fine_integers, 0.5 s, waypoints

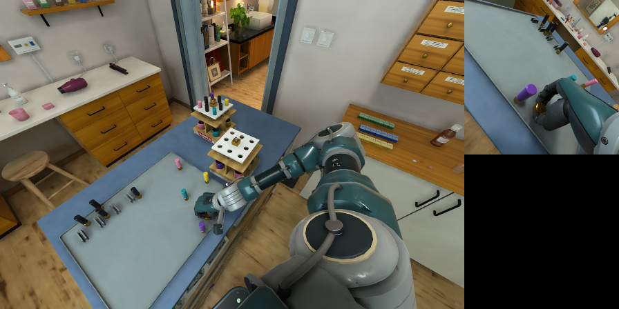R 421 -154 26, -1 0 -100, 82 57 -1, 21, tips 16 28 124, 23 63 125, 6 65 126, -10 40 60, -21 40 54. Base. Head -39 48. Camera 157 -55 716, 50 -42 -76, -63 -78 2
42124,-15439,2576,-14532,-27757,88,2070,1569,2825,12400,2337,6269,12529,583,6522,12559,-974,4008,6006,-2101,4022,5443,0,0,0,-6832,8368

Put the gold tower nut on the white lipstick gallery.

43118,-17641,11179,-14905,-27544,149,614,1468,3517,12205,2333,6074,12429,586,6124,12361,-974,4108,5706,-2124,4119,5157,0,-6,0,-6829,8369
